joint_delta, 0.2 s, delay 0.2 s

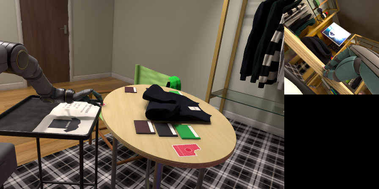R joints 4 78 4 57 -97 85 135, 592 -220 803, 8 -77 -63, 6 -63 78, 3, tips 13 32 105, 18 47 107, 3 48 107. Torso joints 485. Camera -277 -382 1145, 95 -3 -31, 0 -100 8

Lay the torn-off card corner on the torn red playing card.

R496482502521504503501497t500509500i500498499m500497499
